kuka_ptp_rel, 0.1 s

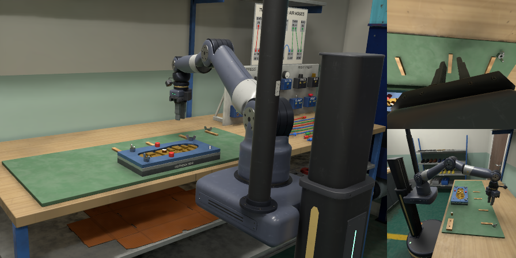R joints 16 70 27 0 83 -37, 697 -180 99, 0 0 -100, 36 -93 0, 28. Torso joints 522. Base. Camera -617 823 457, 75 -62 -24, -63 -78 4

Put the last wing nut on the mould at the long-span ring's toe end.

SET_base({forward 0.3, left -24.2, turn_left 0.01})
